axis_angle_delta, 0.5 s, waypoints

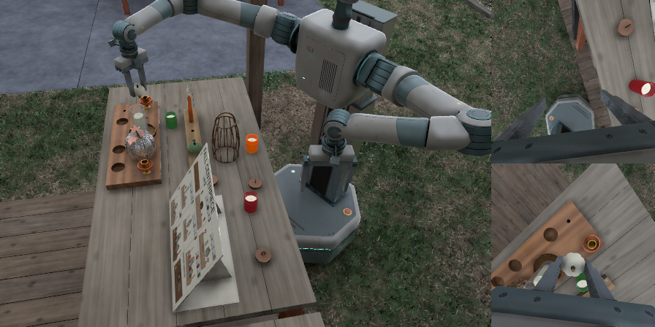R 633 -530 163, -1 1 -100, -99 -15 1, 49. L 467 342 149, 0 1 -100, 74 -67 0, 128. Base. Camera 1231 776 1065, -49 -52 -70, -74 68 2

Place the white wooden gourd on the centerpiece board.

right position: 4.2 -9.0 -6.5; rotation: -0.79 -0.61 -0.05 0.9; gripper: 4.0
left position: -0.1 0.0 0.0; rotation: 0.08 1.00 0.05 0.2
base: 0.0 0.0 0.0
